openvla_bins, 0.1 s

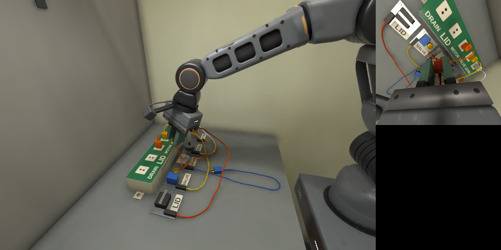R -35 36 503, -25 82 52, -69 -53 50, 20. Base. Camera 424, -4 -88 -48

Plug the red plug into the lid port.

120 126 130 139 122 108 1 128 128 128
